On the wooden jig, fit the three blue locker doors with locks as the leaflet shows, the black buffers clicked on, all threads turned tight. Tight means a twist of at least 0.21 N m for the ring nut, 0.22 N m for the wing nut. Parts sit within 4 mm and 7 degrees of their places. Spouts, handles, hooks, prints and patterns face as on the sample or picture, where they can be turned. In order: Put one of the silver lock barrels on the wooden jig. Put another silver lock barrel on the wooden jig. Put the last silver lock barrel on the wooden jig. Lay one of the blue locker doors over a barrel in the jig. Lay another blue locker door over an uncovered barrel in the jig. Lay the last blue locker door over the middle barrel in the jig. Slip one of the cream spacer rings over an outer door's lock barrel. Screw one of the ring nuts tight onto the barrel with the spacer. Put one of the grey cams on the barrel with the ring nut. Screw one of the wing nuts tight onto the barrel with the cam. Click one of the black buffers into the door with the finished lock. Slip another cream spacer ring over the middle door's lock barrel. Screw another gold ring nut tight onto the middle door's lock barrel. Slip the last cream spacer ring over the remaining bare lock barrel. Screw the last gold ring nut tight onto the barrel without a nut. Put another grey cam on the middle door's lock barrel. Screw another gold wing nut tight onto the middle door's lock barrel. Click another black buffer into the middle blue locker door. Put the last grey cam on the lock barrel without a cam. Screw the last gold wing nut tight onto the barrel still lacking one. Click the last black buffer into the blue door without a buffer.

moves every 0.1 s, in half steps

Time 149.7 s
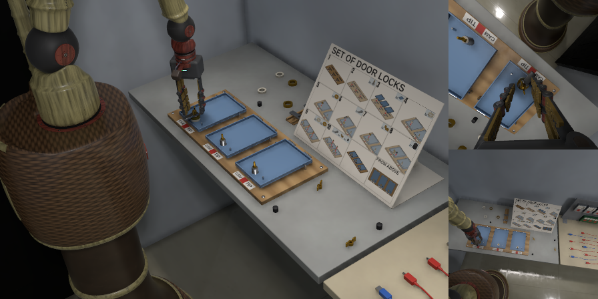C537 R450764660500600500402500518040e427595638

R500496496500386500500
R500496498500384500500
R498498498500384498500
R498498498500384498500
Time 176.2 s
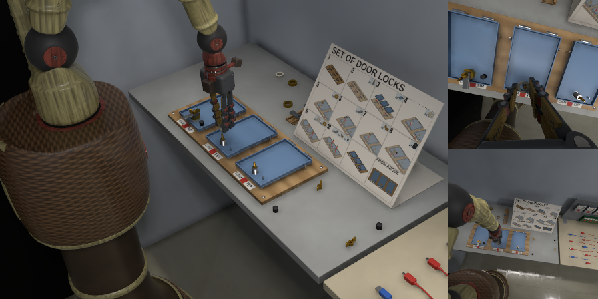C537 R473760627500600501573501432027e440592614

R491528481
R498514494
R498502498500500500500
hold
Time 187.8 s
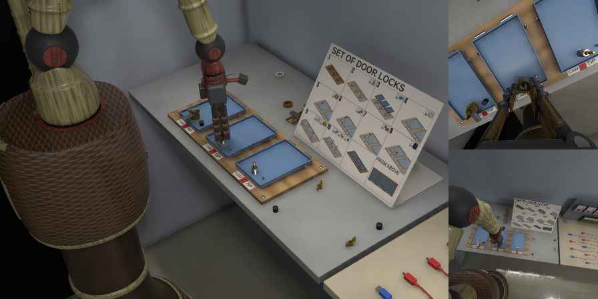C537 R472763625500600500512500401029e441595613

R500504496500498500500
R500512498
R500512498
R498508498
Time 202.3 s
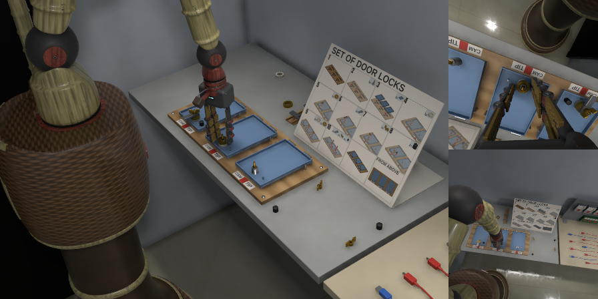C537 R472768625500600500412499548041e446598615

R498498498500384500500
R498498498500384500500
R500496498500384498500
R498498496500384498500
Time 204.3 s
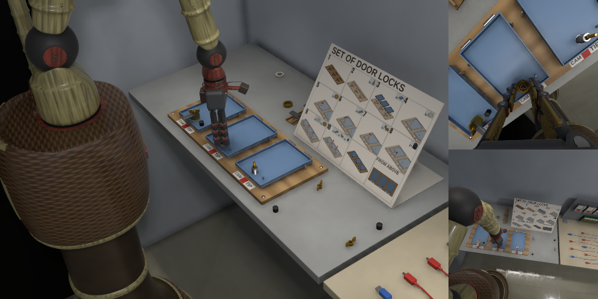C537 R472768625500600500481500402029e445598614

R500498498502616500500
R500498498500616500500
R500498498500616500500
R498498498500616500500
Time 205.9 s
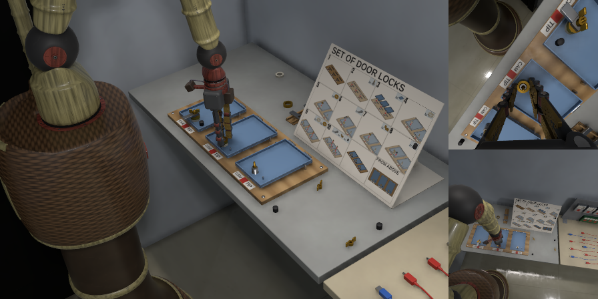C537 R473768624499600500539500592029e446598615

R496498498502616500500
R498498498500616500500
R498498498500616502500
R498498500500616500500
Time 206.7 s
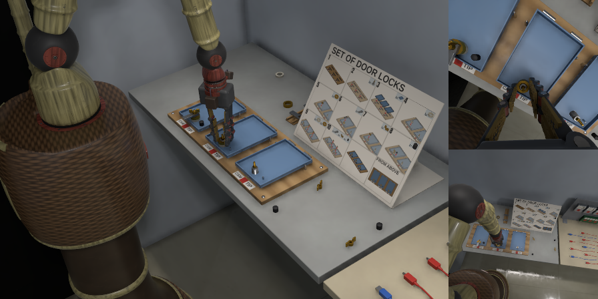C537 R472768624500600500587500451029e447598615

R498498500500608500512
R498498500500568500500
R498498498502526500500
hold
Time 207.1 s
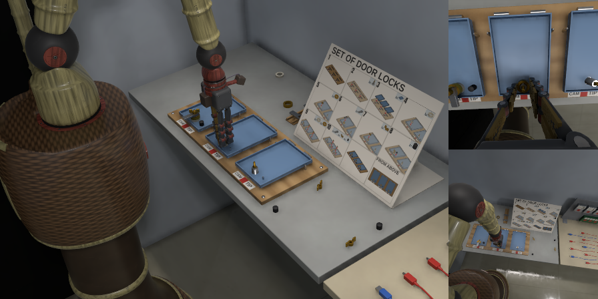C537 R472768624500600500552500415029e447598615

R500498500500500500500
hold
hold
hold
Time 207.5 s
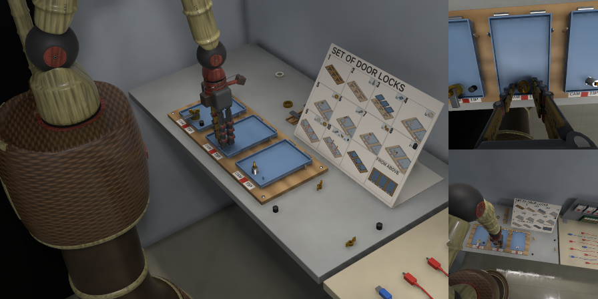C537 R472769625500600500552500415041e448598616

R498496496
hold
hold
hold
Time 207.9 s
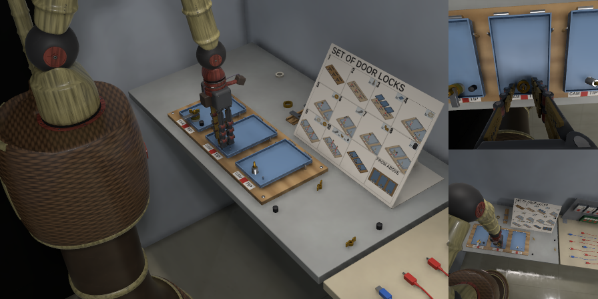C537 R472769625500600500552500415041e447598615

R500498498500454500500
R500496498500410500500
R500496498500388500500
R498496498500388500500
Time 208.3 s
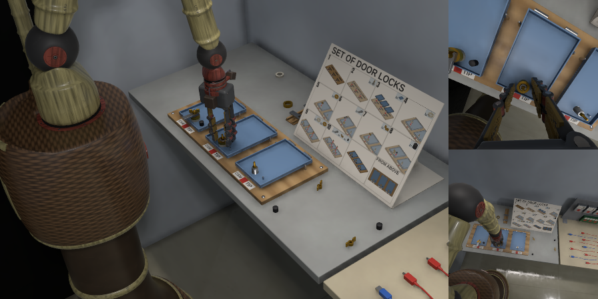C537 R472768625500600500592500461041e447598615

R498498498500388500500
R498498498500388500500
R500496498500386500500
R500496496500386500500
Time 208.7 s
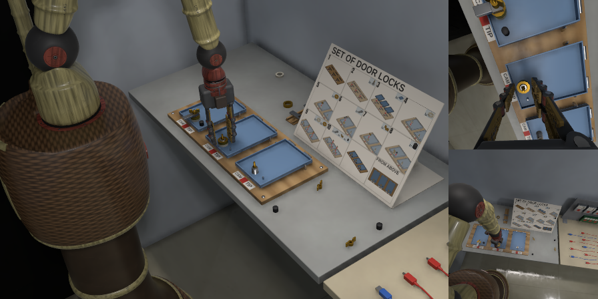C537 R472768625500600500592501540041e447598615

R500496496502388500500
R498498496500388500500
R498498498500386500500
R498498498500386500466
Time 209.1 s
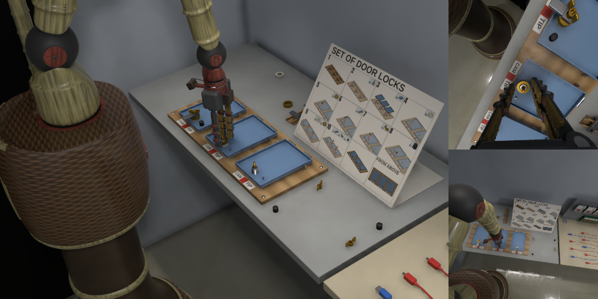C537 R472769625499600500533500594041e447598615

R500496498500388500500
R500496498500394498460
R500496498500432500500
R498498498500474500500
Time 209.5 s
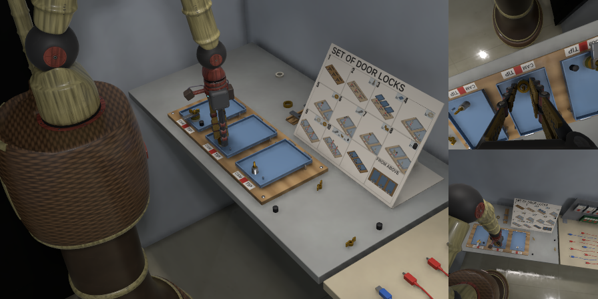C537 R472768624499600500474500596030e447598615

R498498498
hold
hold
hold
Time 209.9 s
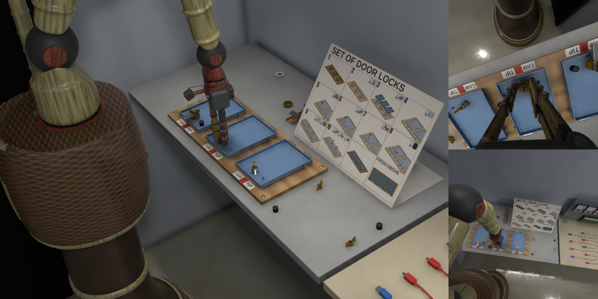C537 R472768624500600500473500596029e447598615

hold
R498498498500506500500
R498498498502540500500
R498498498502578500500
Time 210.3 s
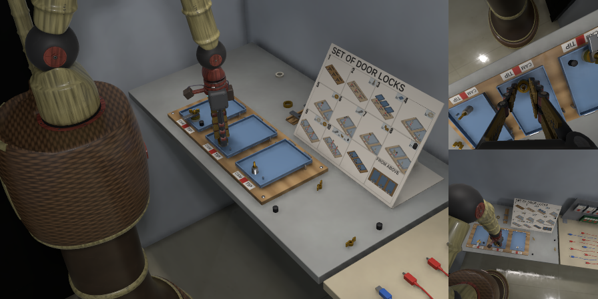C537 R472768624500600500492500600029e447598615

R498498498500598500500
R498498498500600500500
R498498498502600500500
R498498498502600500500
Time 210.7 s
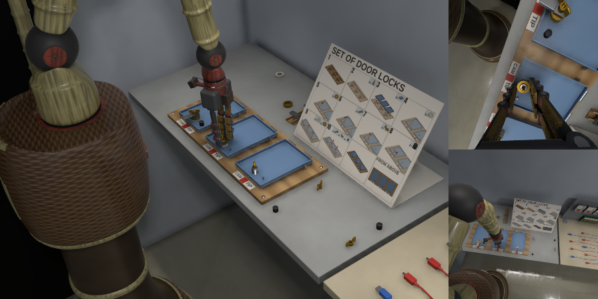C537 R472768624500600500553500585029e447598615

R498498500502600500500
R500498500502602500500
R500498498500604500500
R502498496500596500500
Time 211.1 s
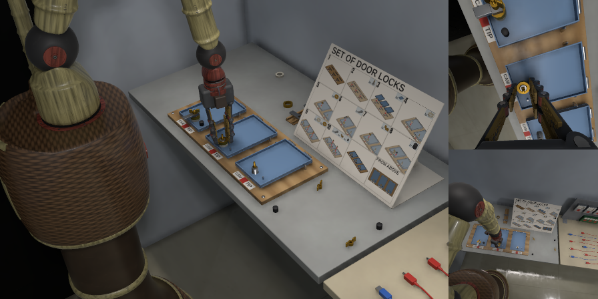C537 R472768625500600500598500522029e447598616

R500498494500564500500
hold
hold
hold
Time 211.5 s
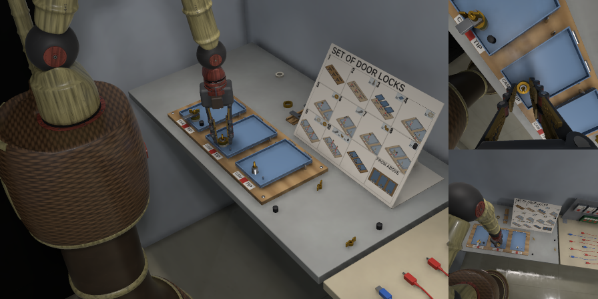C537 R472768625500600500600500504029e448598615

R498498494500504500510
hold
hold
hold
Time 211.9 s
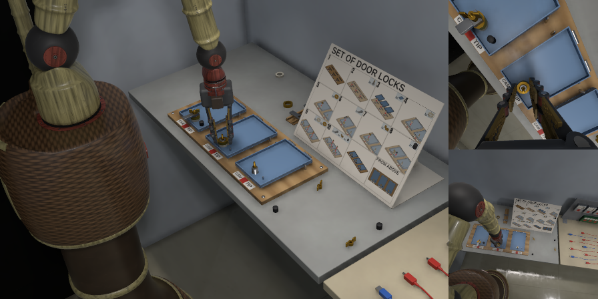C537 R472768625500600500600500504029e448598615

hold
hold
hold
R500498500
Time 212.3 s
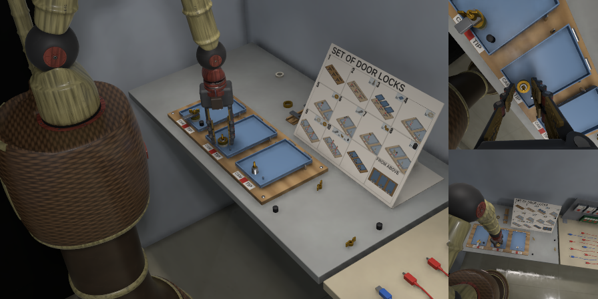C537 R472769624499600500600501502039e448598615

hold
hold
hold
R498484498
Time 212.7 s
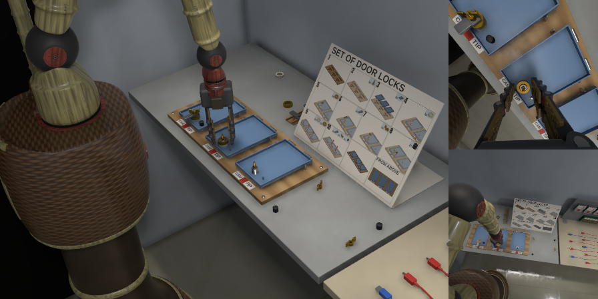C537 R472769624499600500600501502039e448598615

R500466500500500500504
R505442508
R510430523
R526438554
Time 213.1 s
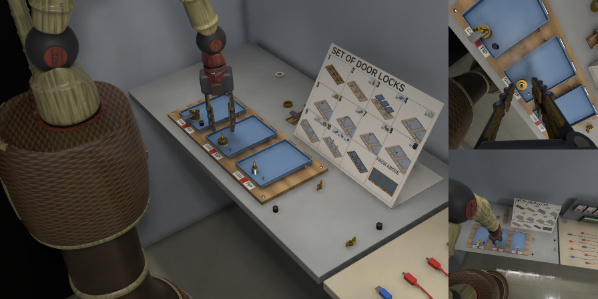C537 R474757628500600500600500502043e441590615

R540460581
R549482599
R549494603
R547498601
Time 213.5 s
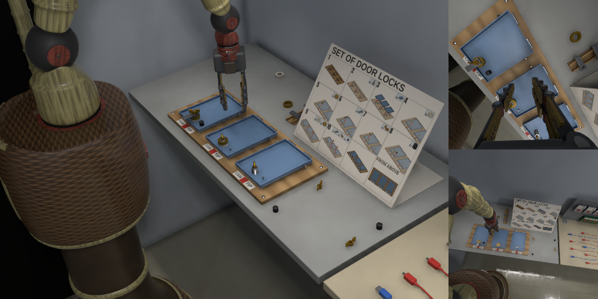C537 R484754649499600499600501502043e441591624

R547496597
R547494597
R547494599
R547496599
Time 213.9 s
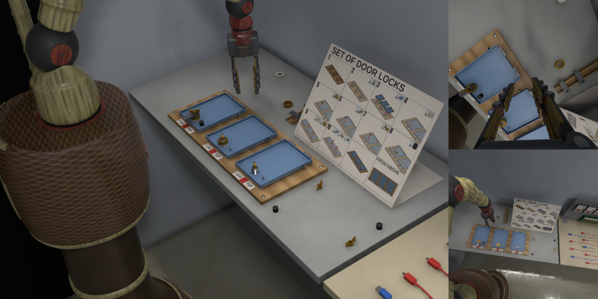C537 R495754670499600499600501502043e444597635

R547498599
R547496599
R547496599
R547496597
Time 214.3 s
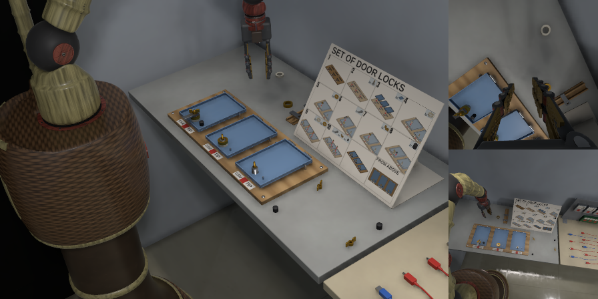C537 R504754689499600499600501502044e448607645

R547496599
R549496599
R547500597
R547516593
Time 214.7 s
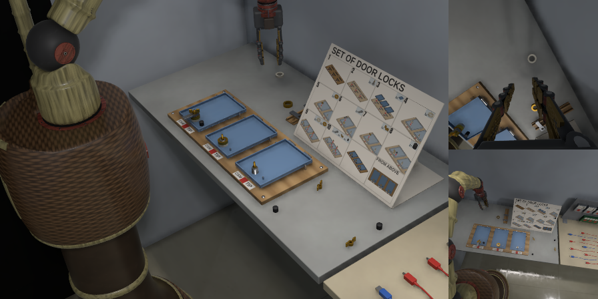C537 R515755713499600499600501502043e452620655

R542536585
R531558564
R519570541
R507558518
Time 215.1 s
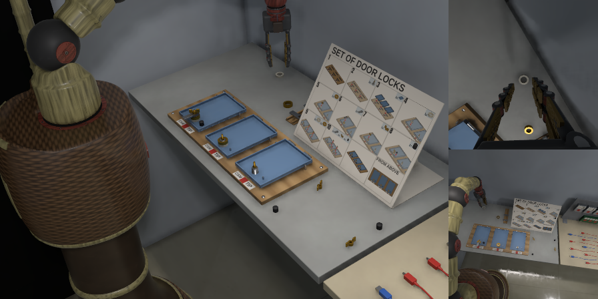C537 R522768726499600499600501502044e456640664

R502538502
R500512496
hold
R498496498
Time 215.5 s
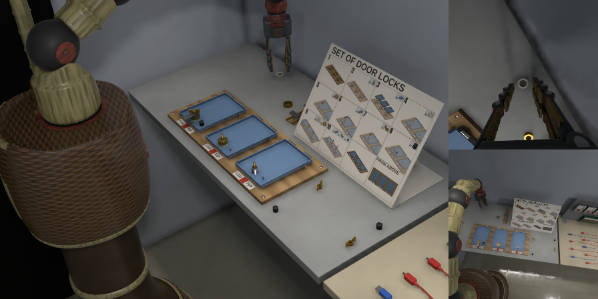C537 R522771726500600500600500502043e457644664

hold
hold
hold
hold
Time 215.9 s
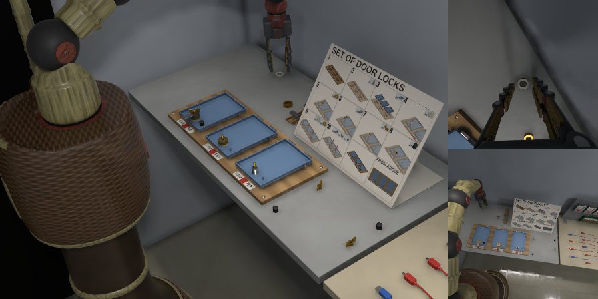C537 R522771726499600500600501502044e457645664

R498494494
hold
hold
R498496498
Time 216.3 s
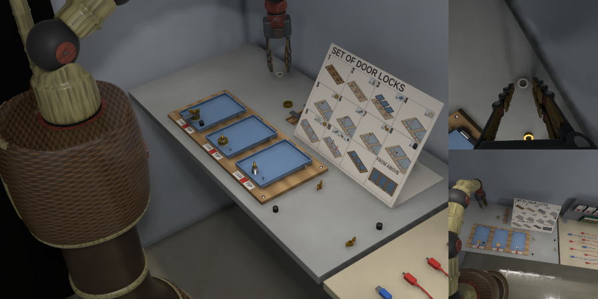C537 R522771725500600500600500502043e457644664

hold
R498502498
R498512498
R498518498
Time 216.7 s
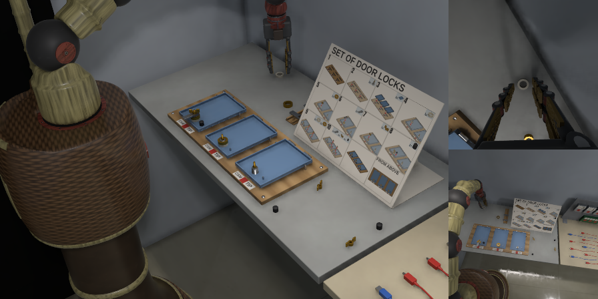C537 R522773726499600500600501502044e457646665

R498516498
R498512498
R498508496
hold
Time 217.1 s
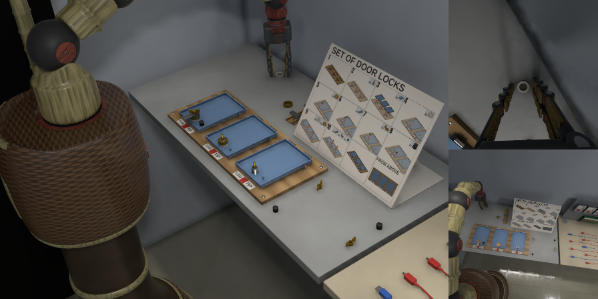C537 R522777726499600500600501502044e457649665

hold
R498496498500500500460
R498496498500500500460
R498496498500500500460
hold
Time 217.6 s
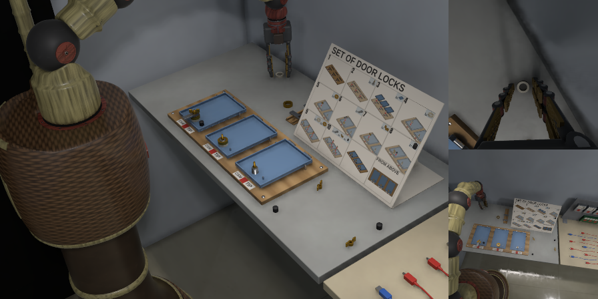C537 R522777726499600499600501502043e457649665

R498496496
R498496496500500500461
hold
hold
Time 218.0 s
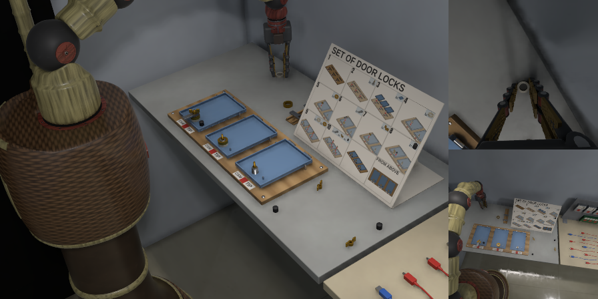C537 R522777726499600499600501502028e457649665

hold
hold
hold
hold
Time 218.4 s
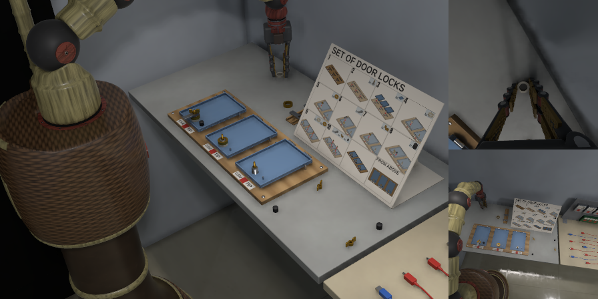C537 R522777726499600499600501502027e457649665

R498482496
R498466496
R497436490
R494416476
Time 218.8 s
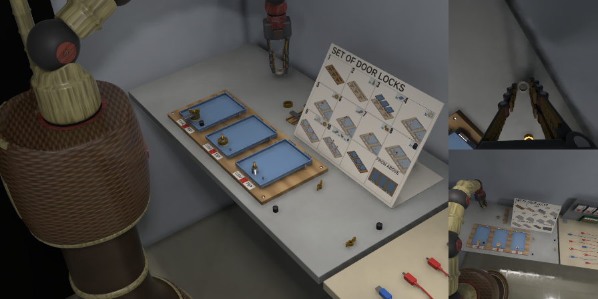C537 R522771725499600499600501502027e457644664

R491408453500504500500
R485420425500508500500
R481446403500512500500
R478472391500514502500
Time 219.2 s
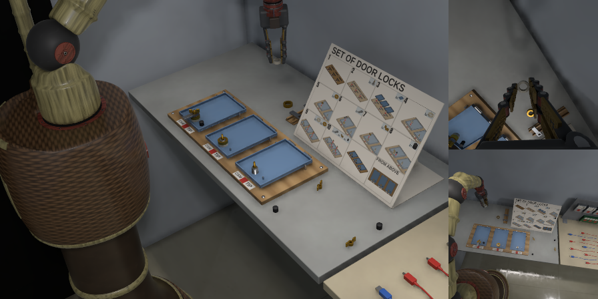C537 R519755712501600501600499497027e454623655

R478490387498518502500
R478496387498520502500
R478498385498522500500
R476498385498522500500
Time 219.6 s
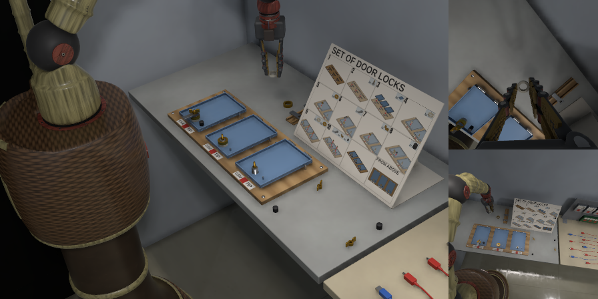C537 R515755689500600501599500483027e453611644

R476496385498522500500
R478496385500520500500
R478496385500522502500
R478496385498522502500
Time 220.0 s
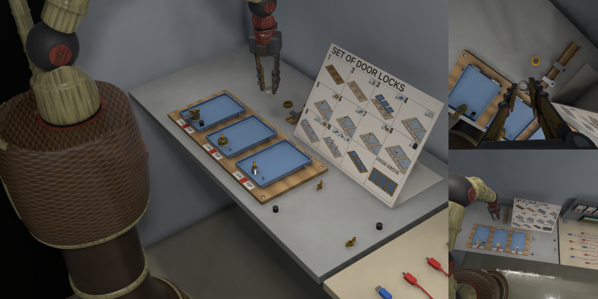C537 R510754665500600501595500468027e452603632

R478498385498522500500
R478498387498520500500
R478496387498520500500
R478496385498522500500
